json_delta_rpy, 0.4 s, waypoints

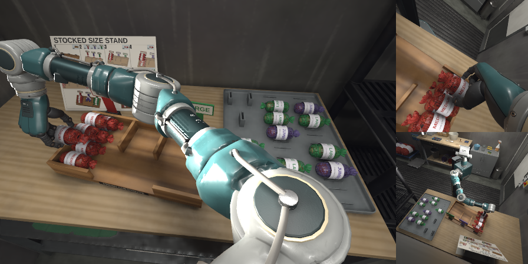R 637 -152 979, 10 -30 -95, -35 88 -32, 33, tips 15 13 124, 16 78 125, 6 45 63, -10 42 56, -22 42 51. Base. Head -55 48. Camera 101 -67 1412, 38 -55 -75, -82 -57 0

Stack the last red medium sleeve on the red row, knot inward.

{"arm": {"position": {"x": 1.4, "y": 1.0, "z": -2.8}, "rotation": {"roll": 0.1, "pitch": -0.5, "yaw": 0.6}, "grip": 0.18, "thumb": {"thumb_x": 1.0, "thumb_y": 18.3, "thumb_z": -2.0}, "index": {"index_x": 1.5, "index_y": -18.2, "index_z": -3.1}, "middle": {"middle_x": 0.0, "middle_y": 0.1, "middle_z": 0.0}, "ring": {"ring_x": -0.1, "ring_y": -0.5, "ring_z": 0.5}, "little": {"little_x": 0.5, "little_y": -0.5, "little_z": 0.3}}, "base": {"forward": -0.1, "left": -0.1, "turn_left": 0.0}, "head": {"pan": 0.1, "tilt": 0.0}}
